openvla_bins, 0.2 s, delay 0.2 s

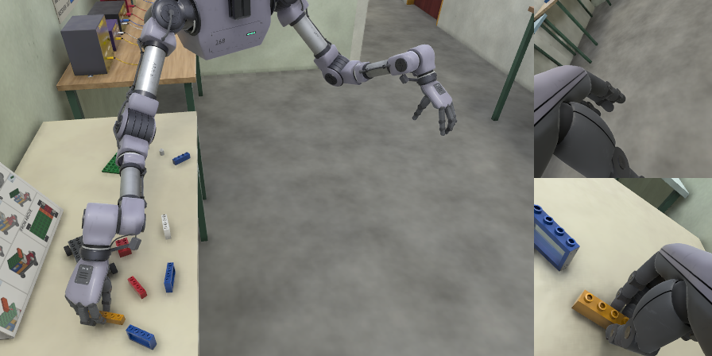R -378 313 930, 0 81 59, -19 57 -80, 13, tips 15 31 125, 21 59 126, 5 59 126, -11 40 66, -27 38 59. L 550 -183 1369, 0 78 62, -61 -49 62, 96, tips 15 12 123, 26 -105 124, 5 -106 125, -16 -106 122, -40 -102 103. Base. Camera 846, 0 -78 -62

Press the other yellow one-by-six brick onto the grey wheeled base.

128 126 127 128 128 128 0 130 139 122 128 122 125 128 123 125 128 128 127 128 128 127 128 128 128 128 128 128 255 128 128 128 128 128 128 128 128 128 128 128 128 128 128 128 128 128 128
